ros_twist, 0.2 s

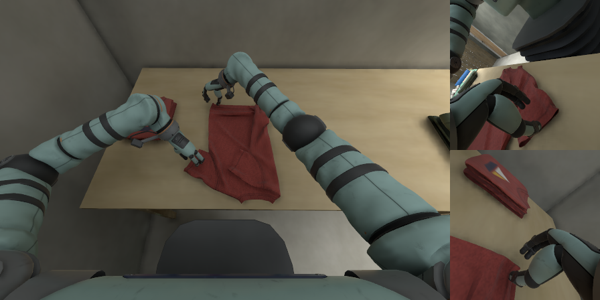R 653 52 40, 2 5 -100, 41 91 5, 34, tips 13 16 104, 18 63 105, 4 62 105. L 377 114 40, -2 -3 -100, 47 88 -4, 34, tips 13 -16 105, 18 -63 106, 3 -63 105. Base. Head 0 50. Camera 162 0 497, 49 0 -87, 0 -100 0

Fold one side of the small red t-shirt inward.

right_twist: {linear: {x: 0.001, y: -0.003, z: -0.018}, angular: {x: -0.02, y: 0.00, z: 0.00}}
right_gripper: {position: 0.034}
right_thumb: {thumb_x: 0.000, thumb_y: 0.000, thumb_z: 0.000}
right_index: {index_x: 0.000, index_y: 0.000, index_z: 0.000}
right_middle: {middle_x: 0.000, middle_y: 0.000, middle_z: 0.000}
left_twist: {linear: {x: 0.003, y: 0.001, z: -0.018}, angular: {x: 0.00, y: 0.00, z: 0.00}}
left_gripper: {position: 0.034}
left_thumb: {thumb_x: 0.000, thumb_y: 0.000, thumb_z: 0.000}
left_index: {index_x: 0.000, index_y: 0.000, index_z: 0.000}
left_middle: {middle_x: 0.000, middle_y: 0.000, middle_z: 0.000}
cmd_vel: {linear: {x: 0.000, y: 0.000}, angular: {z: 0.00}}
head: {pan: 0.00, tilt: 0.00}
